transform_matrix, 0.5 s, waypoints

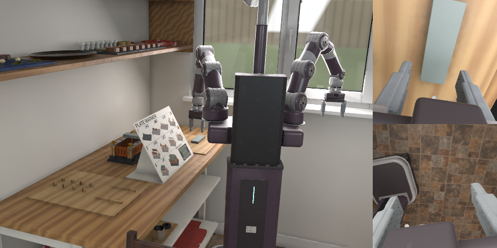R 304 -451 235, 0 0 -100, 0 -100 0, 94. L 422 294 81, 0 0 -100, -27 -96 0, 62. Base. Camera -1826 182 717, 96 8 -26, 8 -100 2
right matrix: 1.000 0.000 -0.002 0.304 0.000 -1.000 0.001 -0.451 -0.002 -0.001 -1.000 0.235; gripper: 0.094
left matrix: 0.962 -0.273 -0.003 0.422 -0.273 -0.962 0.003 0.294 -0.004 -0.002 -1.000 0.081; gripper: 0.062
base: 0.000 0.000 0.000

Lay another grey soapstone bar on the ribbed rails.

right matrix: 1.000 0.000 -0.002 0.304 0.000 -1.000 0.000 -0.452 -0.002 0.000 -1.000 0.235
left matrix: 0.962 -0.274 0.000 0.441 -0.274 -0.962 0.003 0.284 -0.001 -0.003 -1.000 0.034
